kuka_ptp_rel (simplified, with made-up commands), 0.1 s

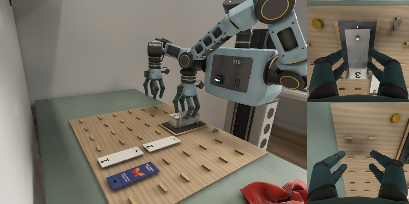R joints 136 74 -127 134 -76 87 145, 345 -256 101, 0 0 -100, -2 100 0, 56, tips 19 -36 131, 19 36 131, -19 36 131, -19 -35 131. L joints 142 -2 -124 113 -41 50 168, 321 -36 72, 0 0 -100, 0 100 0, 46, tips 19 30 131, 19 -31 131, -19 -31 131, -19 31 131. Torso joints 581. Base. Camera 837 515 357, -51 -80 -31, -85 53 3

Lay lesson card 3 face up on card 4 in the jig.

R: GRIP(56.0)
L: PTP_REL {A1 0.08, A2 0.11, A3 0.05, A4 -0.11, A5 0.13, A6 0.21, A7 -0.17}
L: GRIP(53.7)
L: SET_thumb({thumb_x 0.0, thumb_y 2.5, thumb_z 0.2})
L: SET_index({index_x 0.0, index_y -2.6, index_z 0.1})
L: SET_middle({middle_x 0.0, middle_y -2.6, middle_z 0.1})
L: SET_ring({ring_x 0.0, ring_y 2.5, ring_z 0.1})
